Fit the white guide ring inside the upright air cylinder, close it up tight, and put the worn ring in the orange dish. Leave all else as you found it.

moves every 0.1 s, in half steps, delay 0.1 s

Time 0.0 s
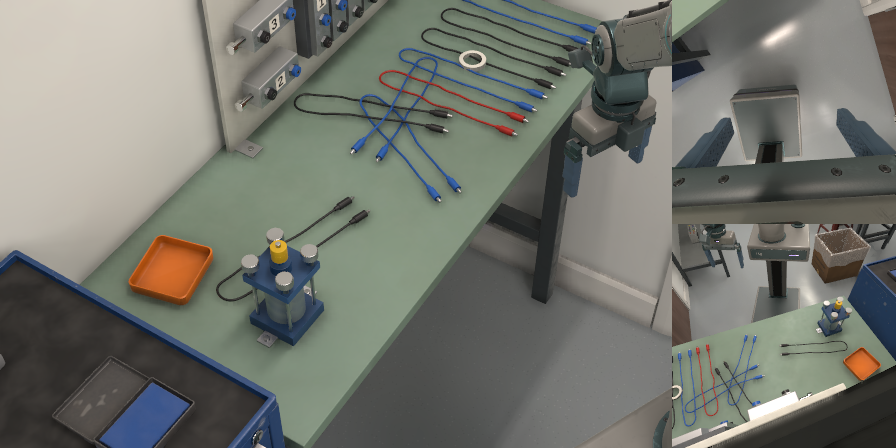C547 R581785538500600501585500553110e592676467

hold
R494490510506504504500
R484474527516510510500
R477460540527516514500
R475454545532518516500
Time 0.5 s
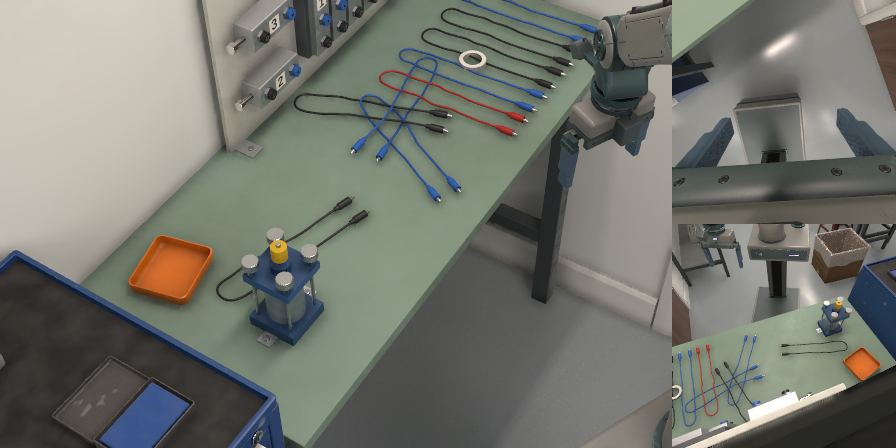C547 R579782541496600508587500549110e593675465

R475456545532518516500
R478458542529516515500
R483470530520510510500
R491484513511504504500
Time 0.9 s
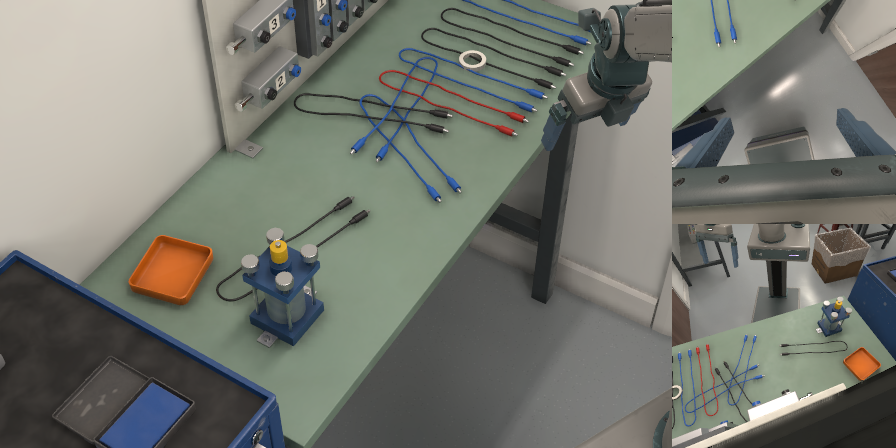C547 R574773550487594530593500538110e596673458

hold
hold
hold
B504500498
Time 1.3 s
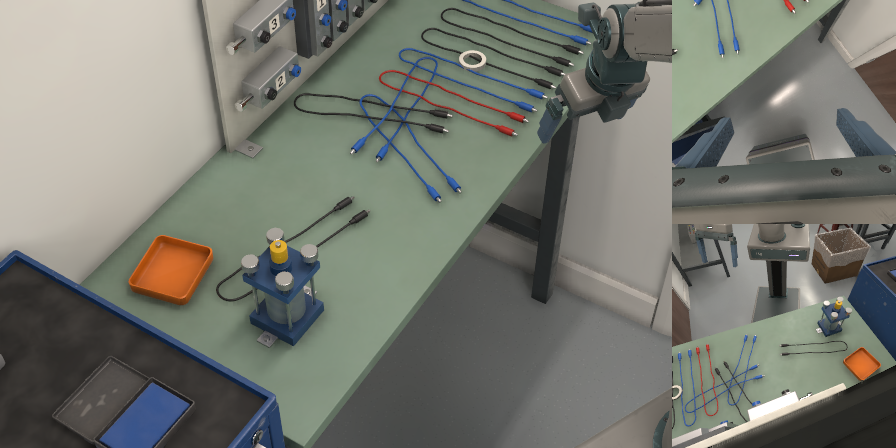C547 R574772551487594532593500537110e596673458

B515500492
B530500482
B544499473
R500502504 B554498466
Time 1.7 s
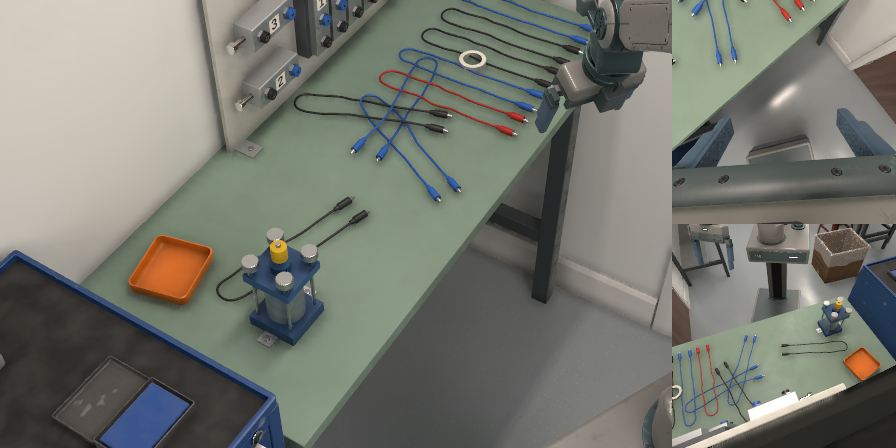C547 R574772560489594532594500534110e592673467

B561498463
B564498463
R501502502 B563498465
B558498467
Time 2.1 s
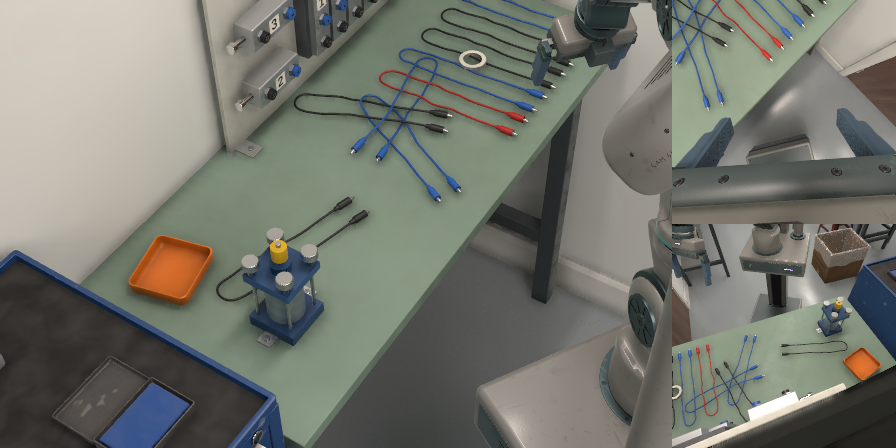C547 R576772586492594533597500524110e584673491

B548499472
B535499480
B520499489
R498496496
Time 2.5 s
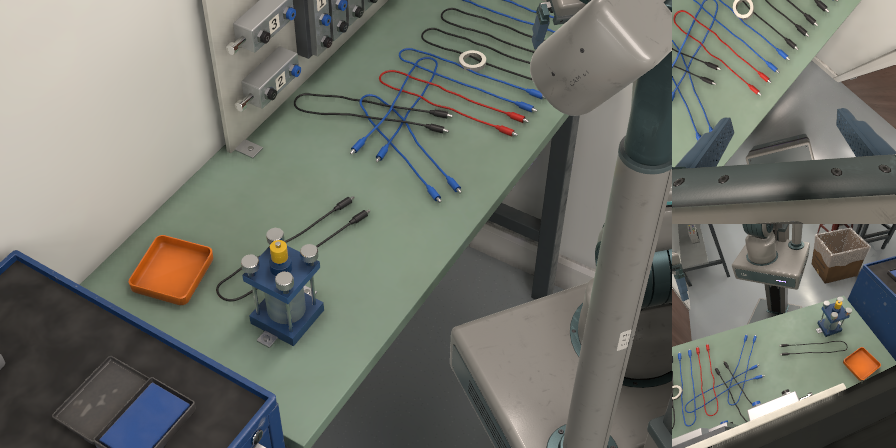C547 R579773602494594533599500517110e581673506

hold
R499498498
hold
hold
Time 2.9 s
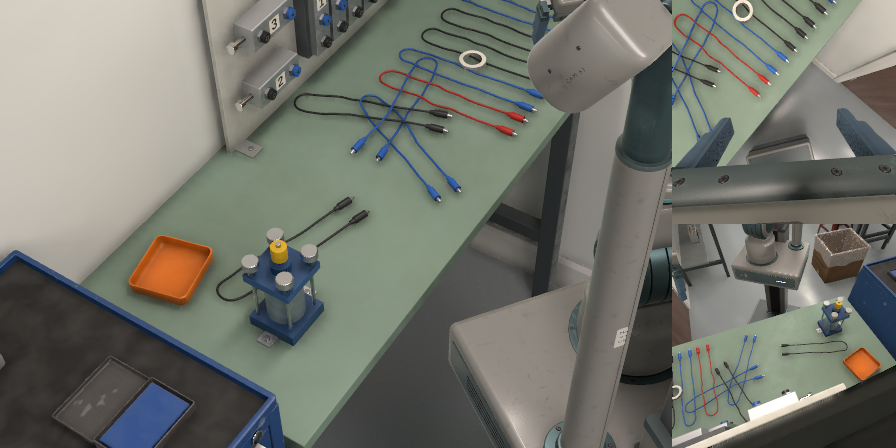C547 R579772601494594534598500518110e581673506

hold
R499478498500500500460 B500500500
R494458496500500500460
R479450483497500499460
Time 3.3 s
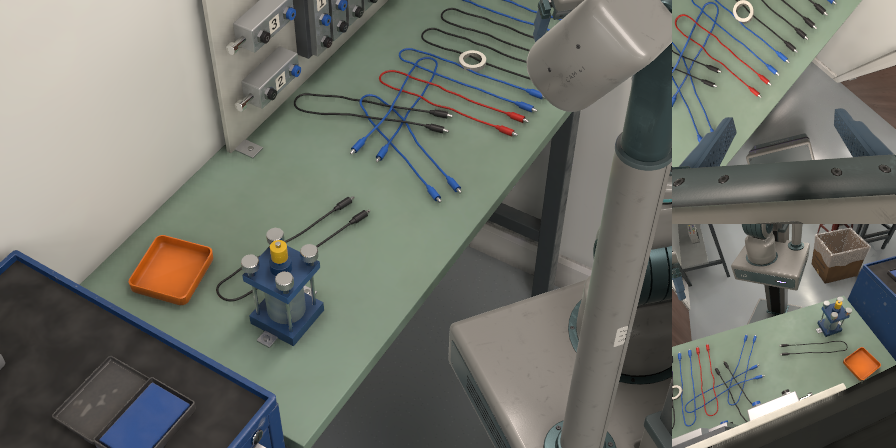C547 R578768601494594534598500518074e581672504

R458458467496500500468
R431468449493500499500
R412478431493498499500
R399488422492498497500
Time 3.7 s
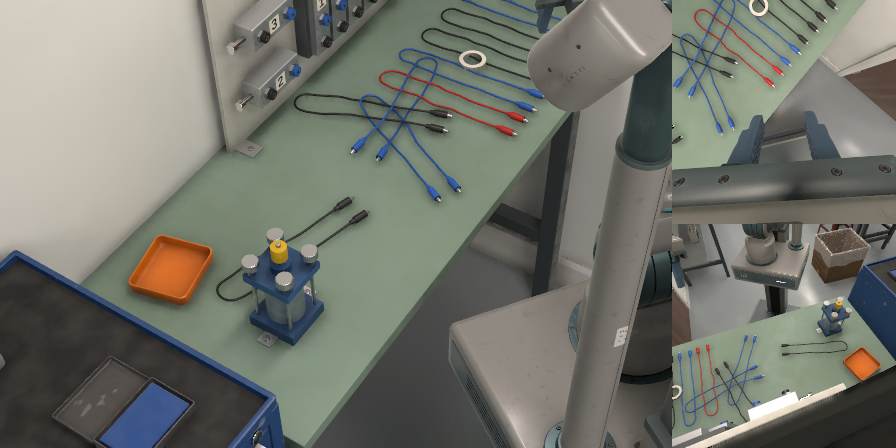C547 R566761591495595530598500518042e581670494

R395496419490500498500
R395500419490500498500
R395504419491498500500
R395508419491498500500
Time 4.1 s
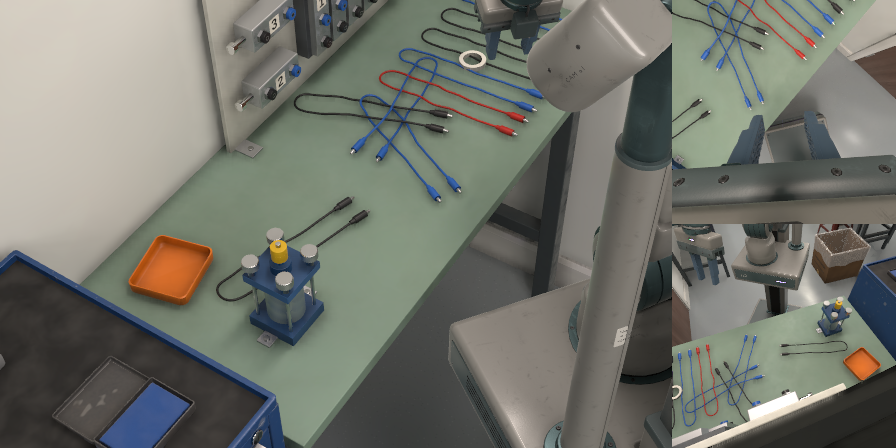C547 R545761575496597524598500518042e581670487

R395510419490498498500
R395510419488500499500
R395510419488500499500
R396512421490500498500
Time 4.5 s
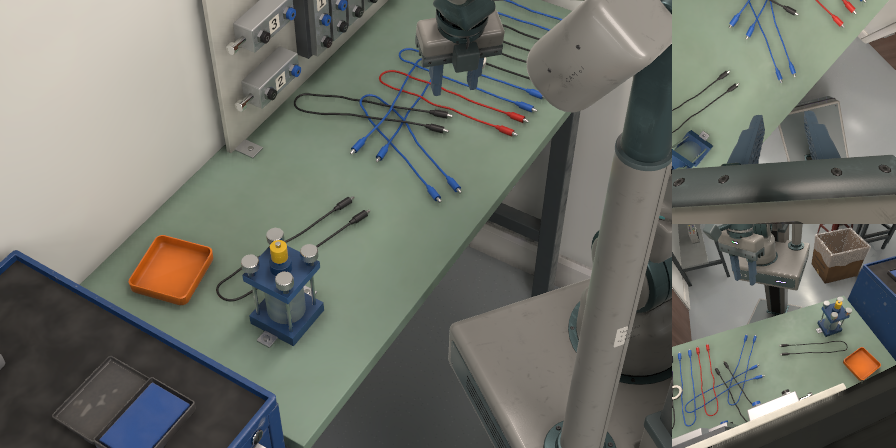C547 R524763558497598517598500519042e578670487

R396514421490498498500
R395516419491498500500
R395516419489498501500
R396516421489498501500
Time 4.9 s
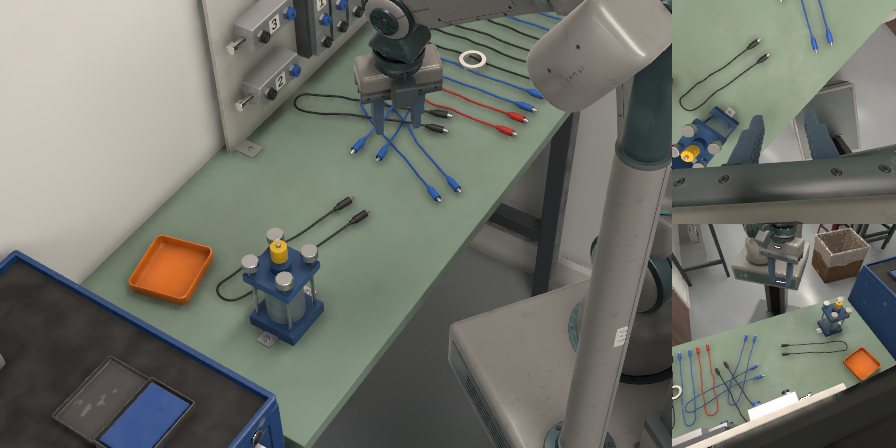C547 R503766542498599511598500520042e571671492

R396518421490500498500
R395518419490500498500
R395518419491498500500
R402518425491498500500
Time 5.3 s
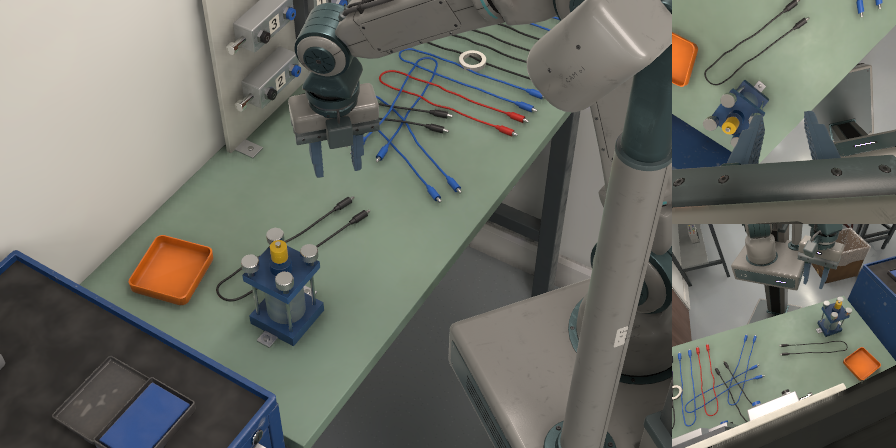C547 R482770525500600505598500520042e558675499

R408518428493500499500
R426516442496500500500
R445510460496500502500
R473504480
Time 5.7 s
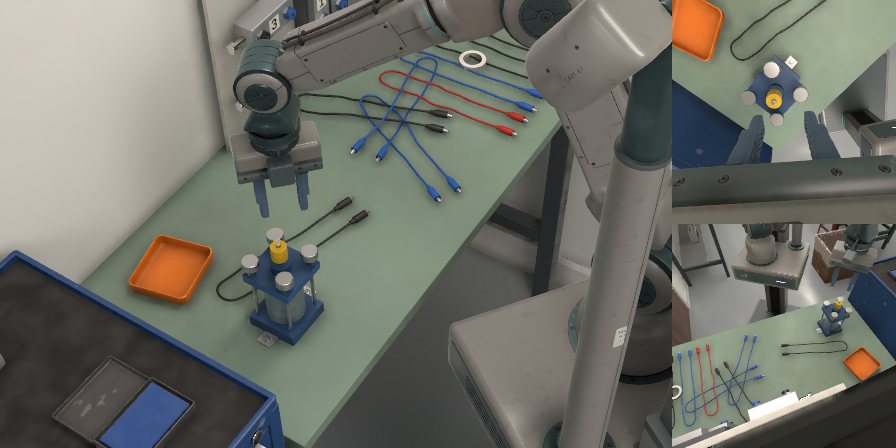C547 R466773513500600501598500520042e546679501

R492502493498500501500
hold
hold
R501498502
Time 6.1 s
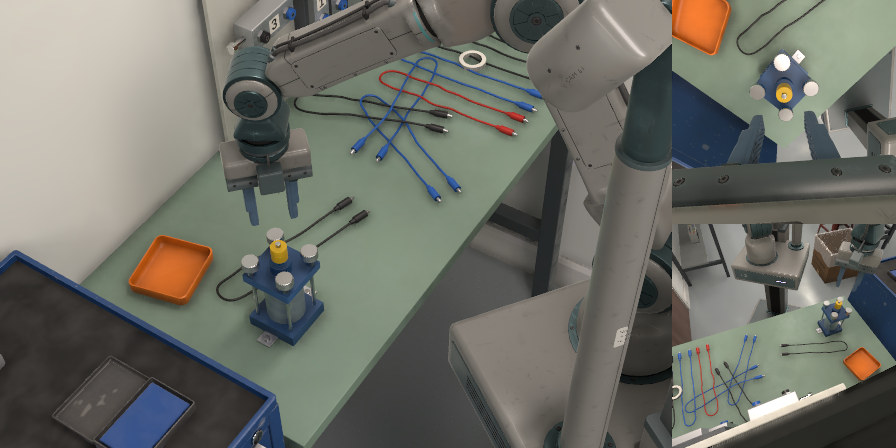C547 R465773512500600500598500520042e545680501

R501512502
R500534504
R500562504
R499582507
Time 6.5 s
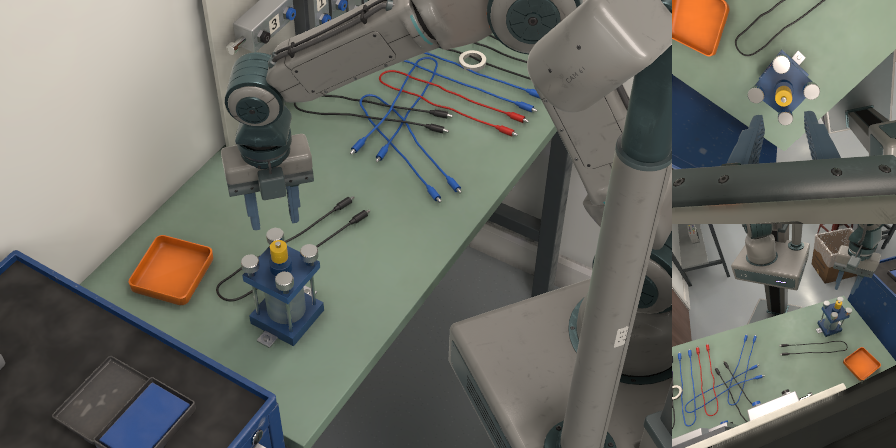C547 R465779513500600500598500520042e543681503

R501584506
R500570504
R501544502
R500520500
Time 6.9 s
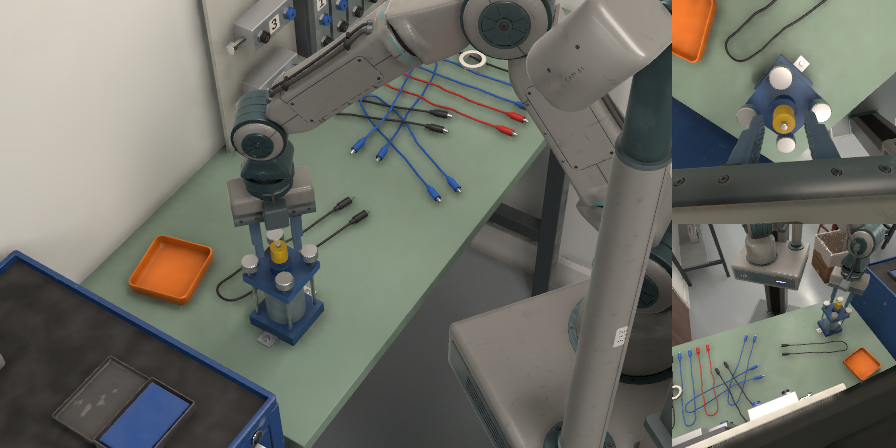C547 R465794514500600500598500520042e537685506

hold
hold
hold
R500498500500500500460
R500498500500500500460
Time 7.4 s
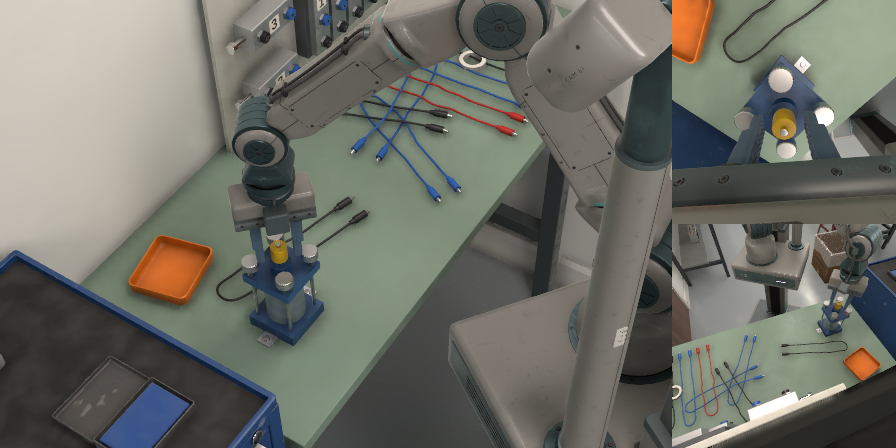C547 R465794513500600500598500520027e537686506

R500498500500500500473
hold
R500494500
R500484500
R500474500
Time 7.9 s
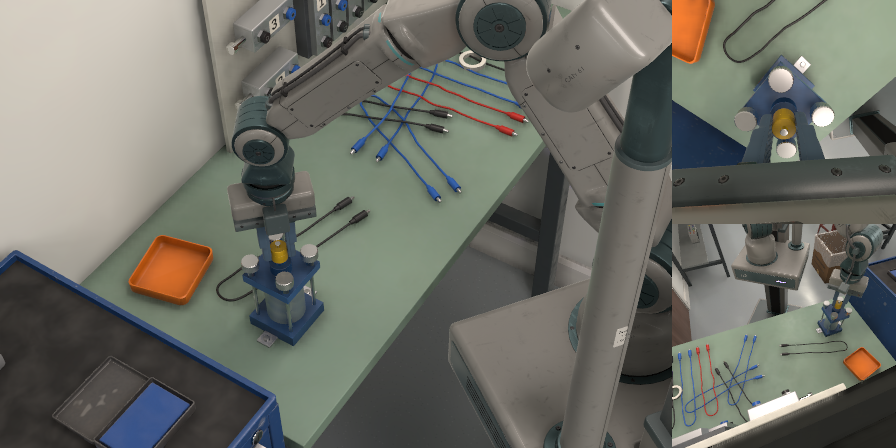C547 R465793513500600500598500520023e537685506

R503468501
R501466502
R500468500
R500466500
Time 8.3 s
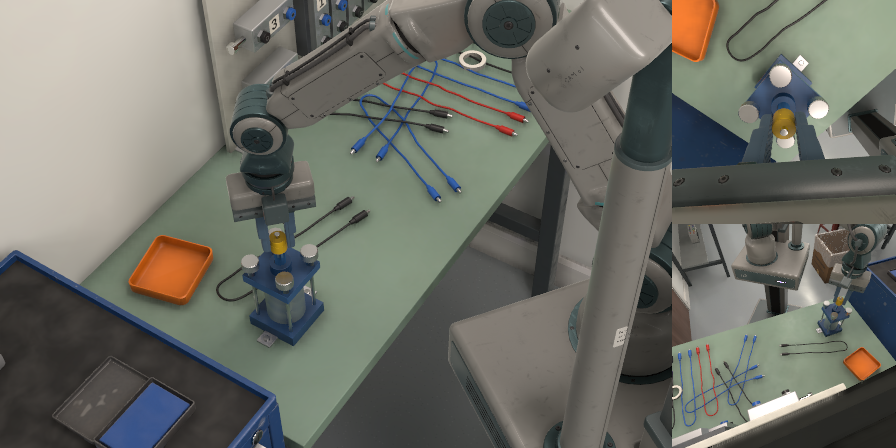C547 R465789514500600500598500520023e539684505

R502470499
R501474502
R500476500
R502482499
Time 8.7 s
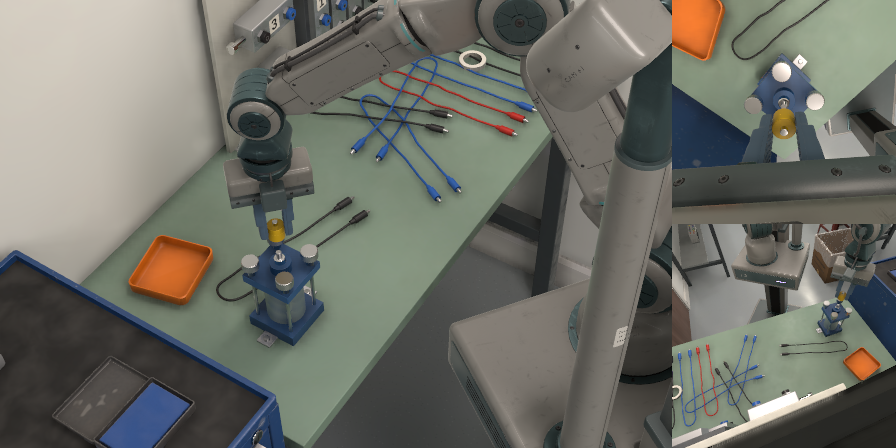C547 R465782513500600500598500520023e542682503

R500490500
hold
hold
hold
R503508525
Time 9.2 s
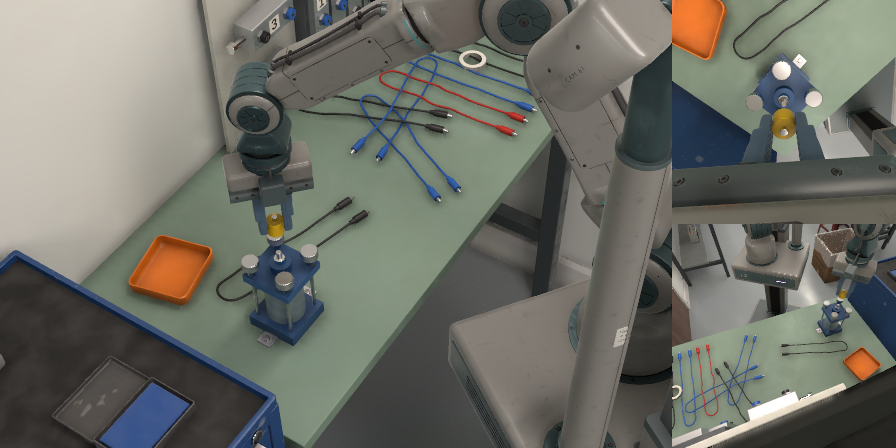C547 R465780513500600500598500520023e542682503

R506518555
R511530588
R512538605
R513548616
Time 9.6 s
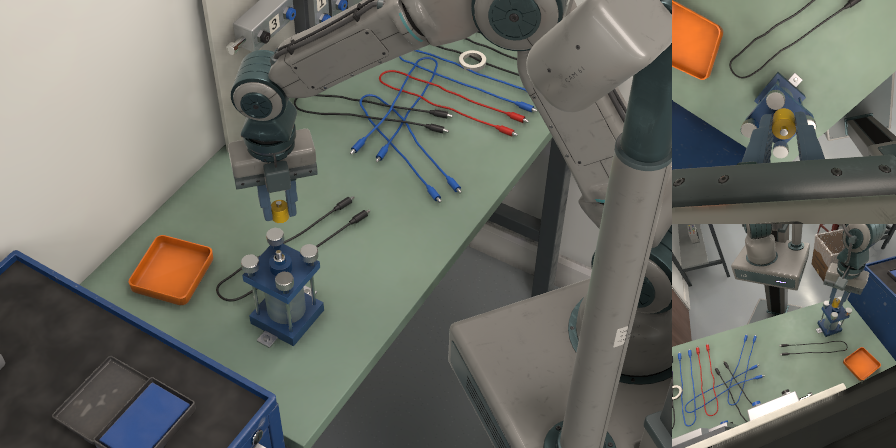C547 R466786529500600500598500520023e541685510

R513556620
R513564616
R513568611
R511578603
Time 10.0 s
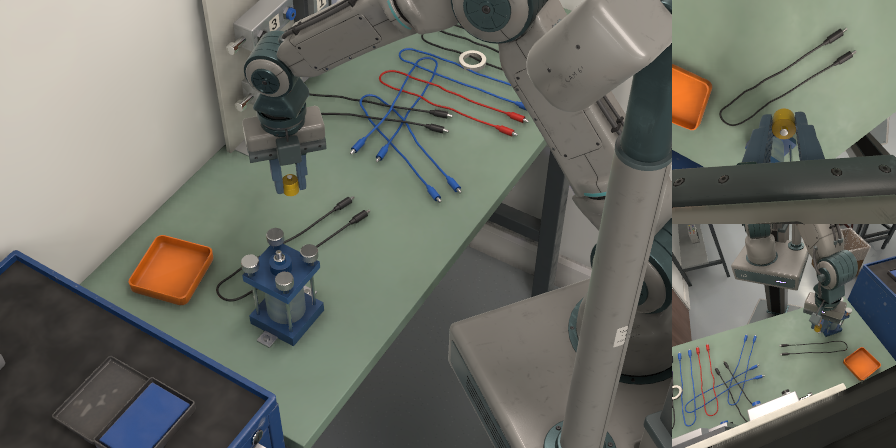C547 R469798552500600500598500520023e537693522

R512588594e481562571
R509596575
R507598557
R504588531
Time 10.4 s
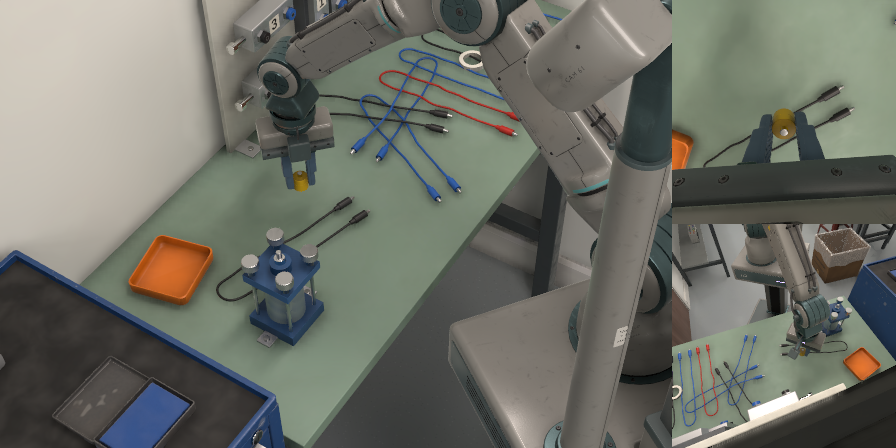C547 R470815567500600500598500520023e533702533

R502574514
R502550504
R500530500
R500512500
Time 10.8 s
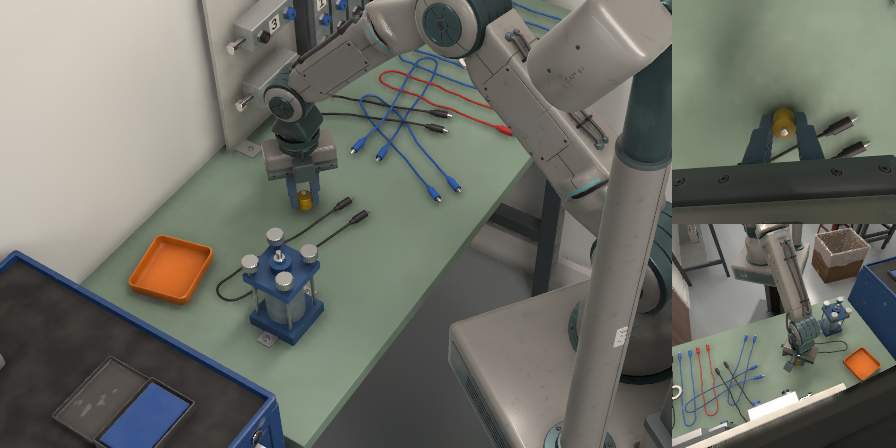C547 R471829570500600500598500520023e528712538

hold
hold
R500500500
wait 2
R500500500
R500500500500500500519
hold
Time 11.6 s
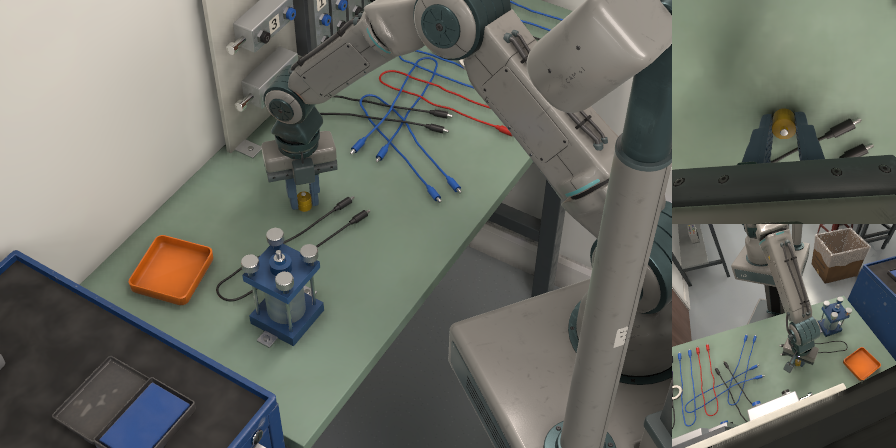C547 R471829570500600500598500520023e528712539

hold
hold
hold
R500484500
R502464499
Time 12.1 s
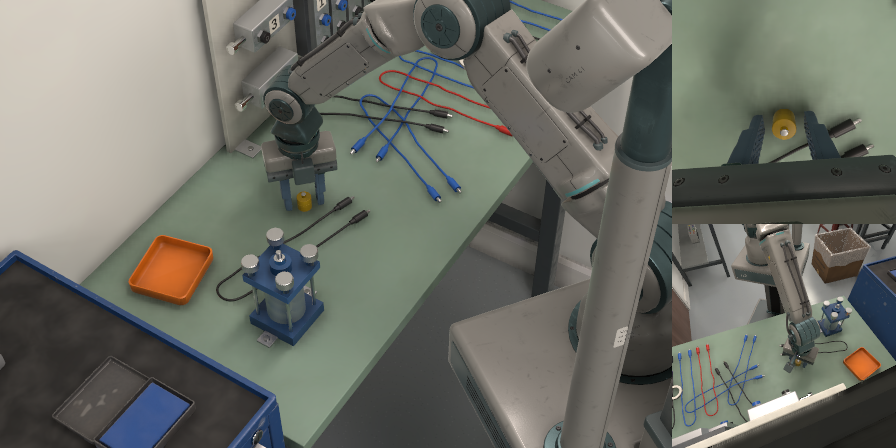C547 R471828570500600500598500520042e529712538

R498438492
R495420480
R488410461
R483406442
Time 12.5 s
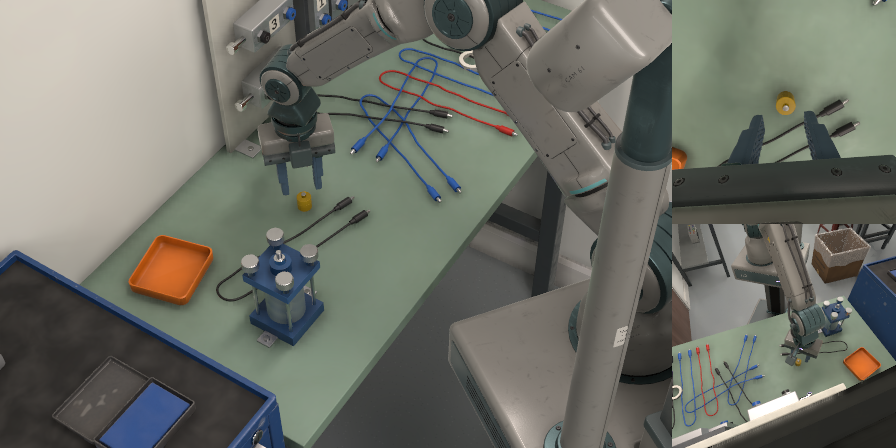C547 R470813567500600500598500520042e532703533

R478408426500518500500
R476414416500546500500
R475422410499576498500
R475430406499596498500
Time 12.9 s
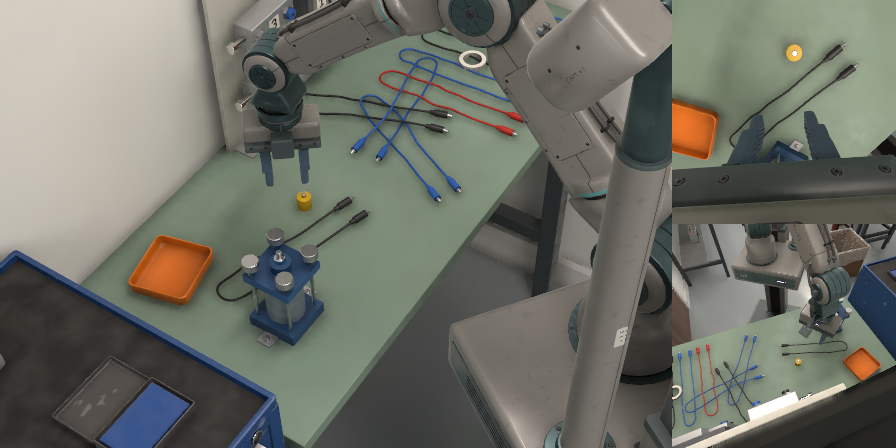C547 R465796550500600500600500492042e534693519

R472438405500608500500
R472446403500610500500
R472458403500608500500
R471472401500606500500e494488441
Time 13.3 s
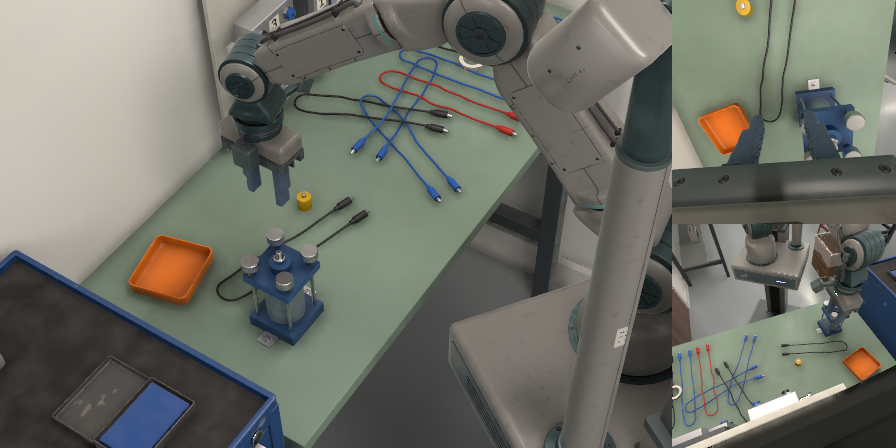C547 R460785531500600500567500426042e534687503

R476492407499596498500
R480512421499582498500
R484536443500562500500
R488556461500546500500
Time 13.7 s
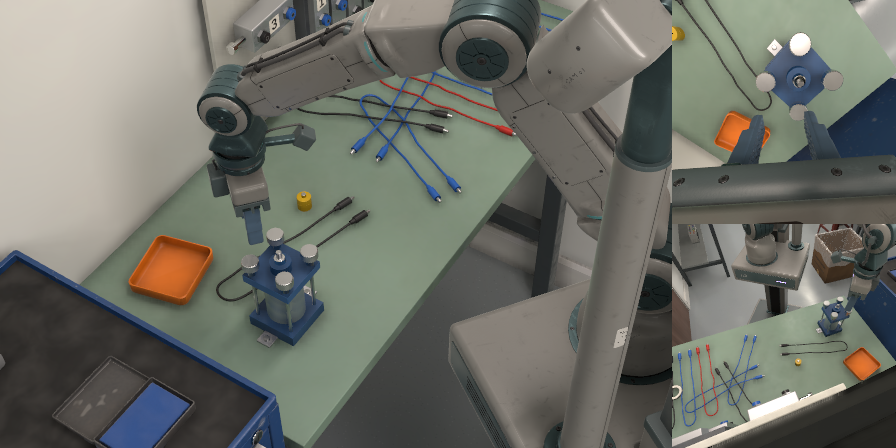C547 R455786514500600500516500401042e531687494

R495562480500528500500
R498556492500514500500
R502536499
R501516502
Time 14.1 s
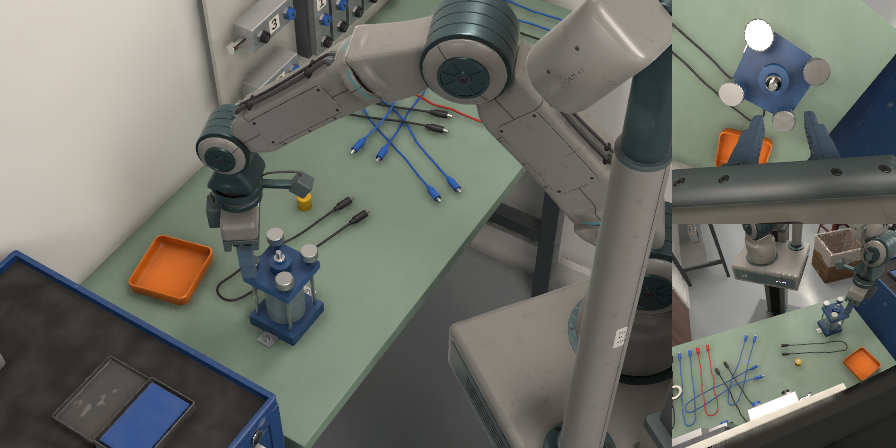C547 R455797512500600500502500400042e526690493

hold
hold
R500500500500450500460
R500500500500400500460
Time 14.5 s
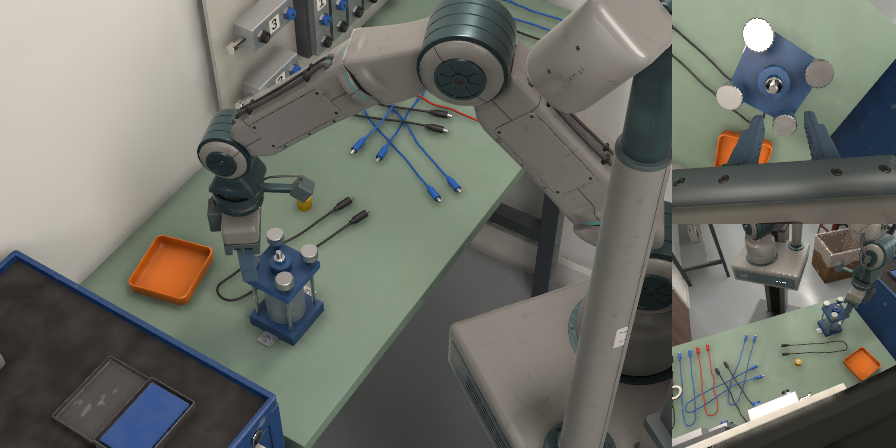C547 R455797512500600500504500400042e526691493

R500498500500374500470
R500498500498372501500
R500498500498370501500
R500498500498370501500
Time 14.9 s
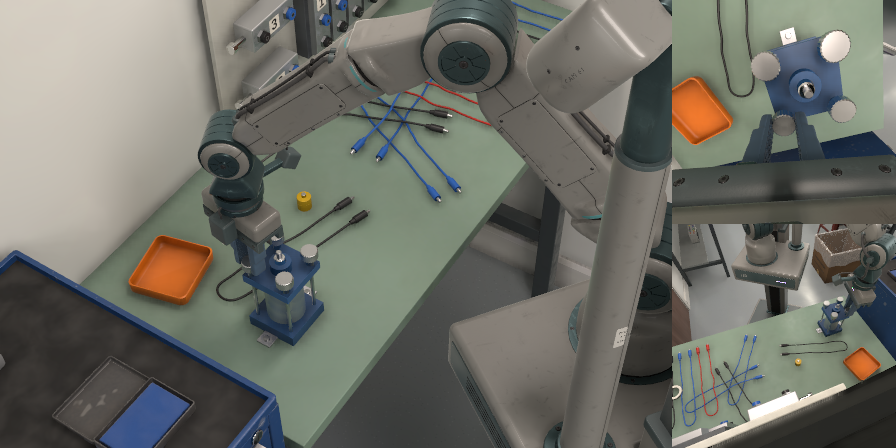C547 R454798512500600500585500448023e527691501

R502498499498372501500e510504544
R502498499498372501500
R502498499498372501500
R502498499498372501500
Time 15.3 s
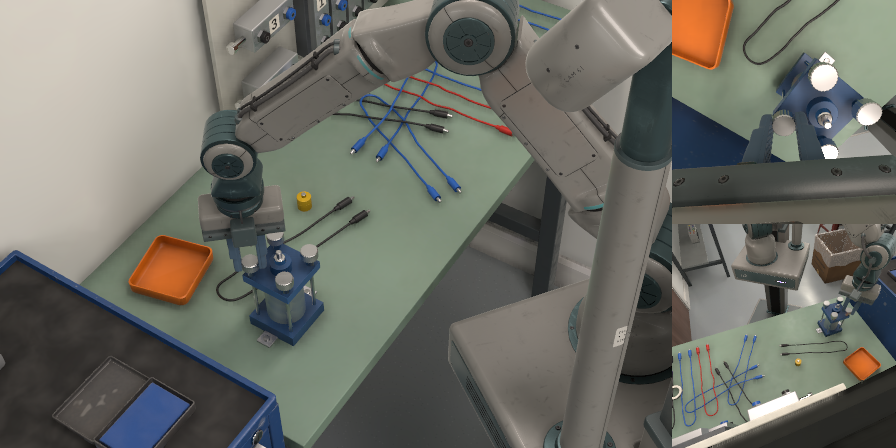C547 R454797512500600501594500534023e529692509

R502498499497372499500
R502498499497372499500
R502498499497372499500
R502498499498372501500e509518547
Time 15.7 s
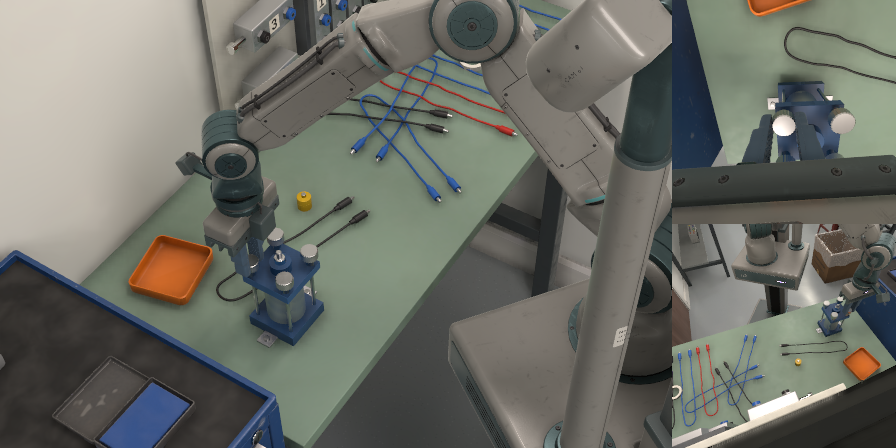C547 R454797512500600501532499595023e530694516

R502498499498372501500
R503498501497372499500
R503498501497372499500
R503498501497372499500
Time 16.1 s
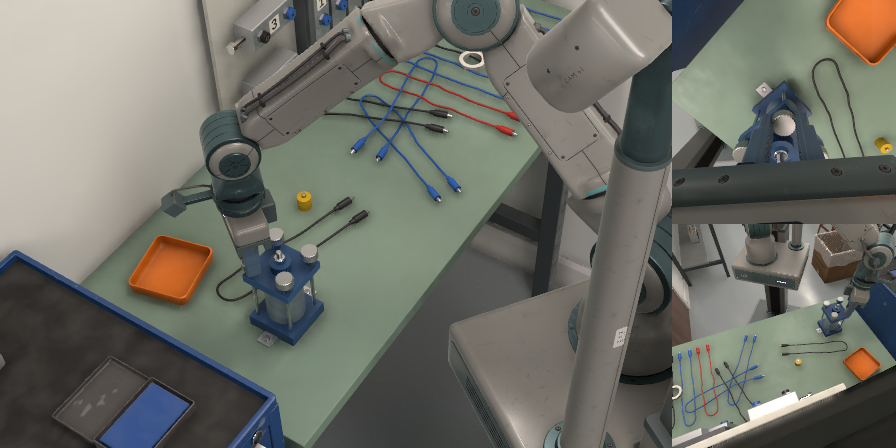C547 R454797511500600501446499584023e531698525

R503498501497372499500
R503498501497372499500e505532548
R503498501497372499500
R503498501497372499500
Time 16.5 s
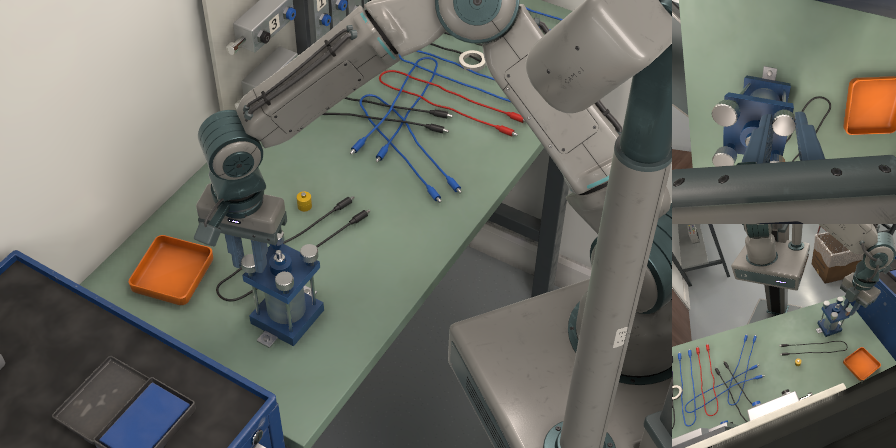C547 R454797511500600500401500510023e532704534

R503498501498372501500
R501498502500372500500e504538540
R501498502500372500500
R501496502498380501500
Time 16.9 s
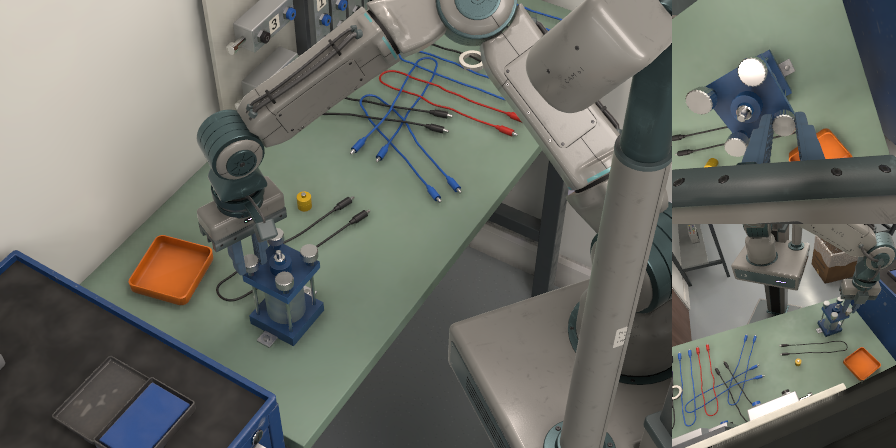C547 R455797511500600500430500429023e532711541

R500496500498422501500
R500496500500468500500
hold
hold
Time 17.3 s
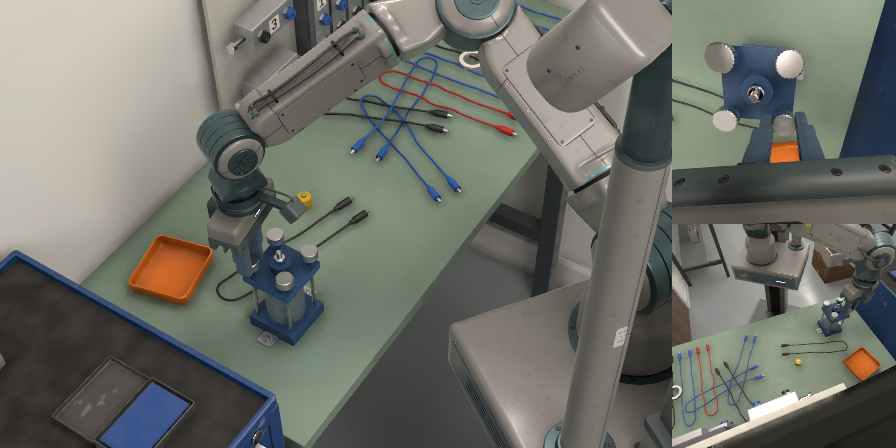C547 R455797511500600500459500409023e532714544

R500500500500500500500
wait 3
R501498502500550500511
R501498502500600500500
R500498500500628500500
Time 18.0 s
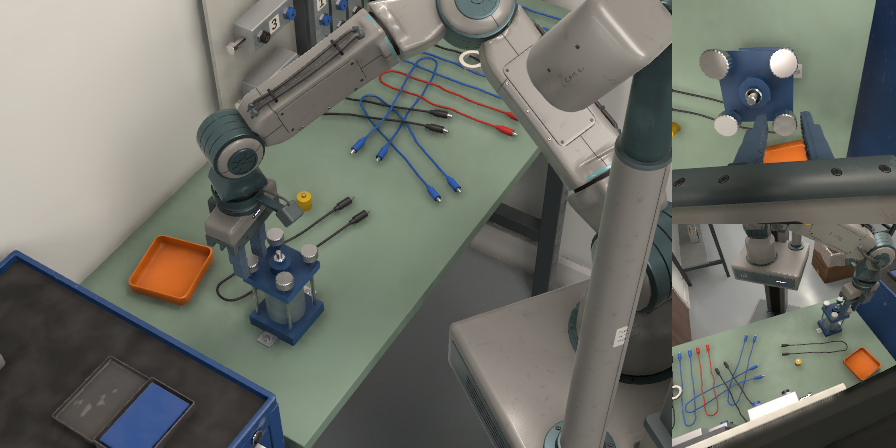C547 R455797512500600500432500427034e533711541

R501498497500628500500e497466466
R500498500500628500500
R502500499500628500500
R500500500502628499500
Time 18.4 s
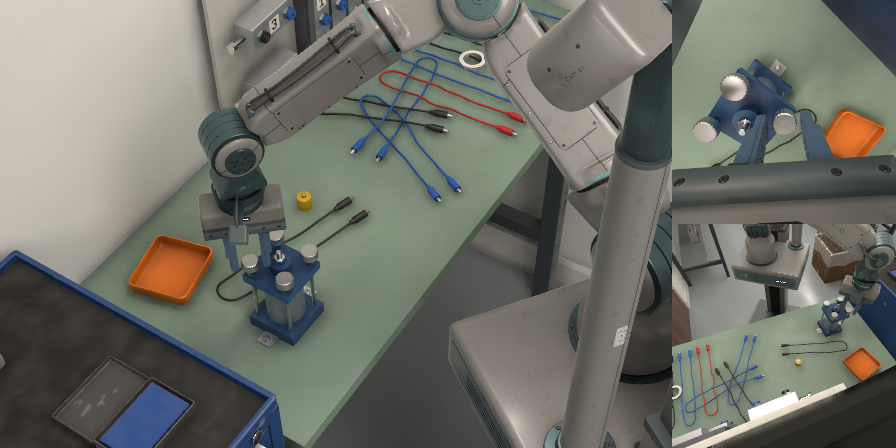C547 R455797512500600500400500508034e532704534

R500500500501628497500
R500500500499628498500e495476462
R500500500500628500500
R502498499502628499500
